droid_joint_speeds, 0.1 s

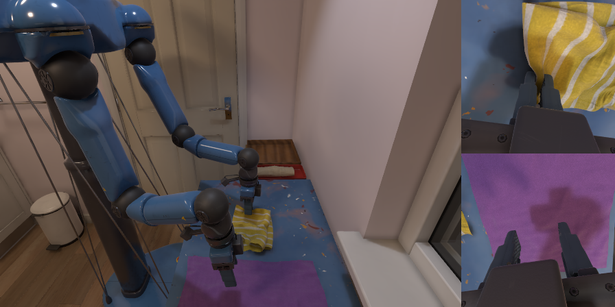R joints 27 6 110 4 -109 -25, 448 -384 936, 14 0 -99, 0 -100 0, 50. L joints -33 23 72 3 -94 25, 494 -69 857, -1 -7 -100, -15 -99 7, 10. Torso joints 743. Base. Camera 497 -779 1504, -7 87 -48, 100 6 -5

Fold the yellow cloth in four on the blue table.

[0.00, 0.00, 0.00, 0.00, 0.00, 0.00, 0.46, -0.05, 0.08, 0.08, 0.07, -0.11, 0.06, 0.93, 0.000, 0.000, 0.000, 0.00]
